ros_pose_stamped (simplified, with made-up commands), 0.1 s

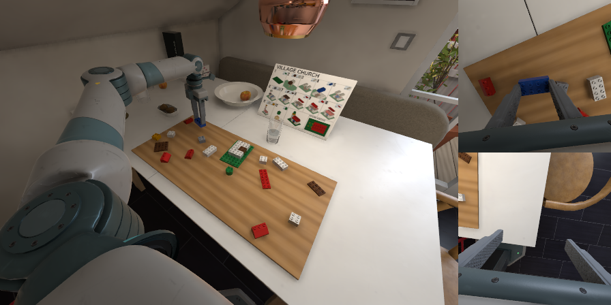R 420 -309 331, 0 0 -100, 0 -100 0, 128. L 619 642 95, 0 0 -100, -23 -97 0, 57. Base. Head 38 43. Camera 119 53 575, 57 45 -69, 62 -78 0
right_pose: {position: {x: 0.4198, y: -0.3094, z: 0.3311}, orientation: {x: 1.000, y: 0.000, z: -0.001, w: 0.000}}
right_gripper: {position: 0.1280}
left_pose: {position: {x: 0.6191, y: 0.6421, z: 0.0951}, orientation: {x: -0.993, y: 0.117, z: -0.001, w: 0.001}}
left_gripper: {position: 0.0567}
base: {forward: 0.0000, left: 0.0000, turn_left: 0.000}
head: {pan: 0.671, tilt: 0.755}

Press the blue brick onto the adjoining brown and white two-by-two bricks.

right_pose: {position: {x: 0.4200, y: -0.3096, z: 0.3310}, orientation: {x: 1.000, y: 0.000, z: -0.002, w: 0.000}}
left_pose: {position: {x: 0.6200, y: 0.5737, z: 0.1028}, orientation: {x: -0.998, y: 0.069, z: 0.000, w: 0.001}}
left_gripper: {position: 0.0467}
